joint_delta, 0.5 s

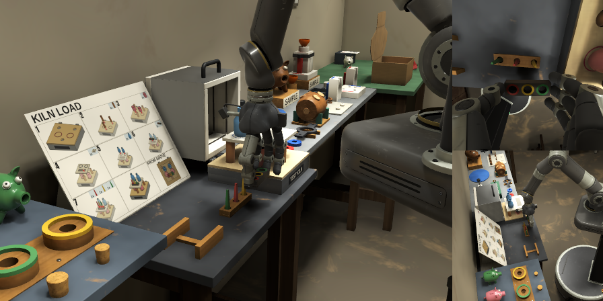R joints -20 37 -12 118 9 30 43, 519 81 92, 1 0 -100, 57 -82 0, 89, tips 0 -57 176, 30 49 178, 0 55 178, -30 49 178. Torso joints 832. Base. Camera -431 701 534, 83 -46 -32, -49 -87 0

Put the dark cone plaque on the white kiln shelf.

R541453454400415680435485t500501500i500501500m500497500r500500500 B500500500
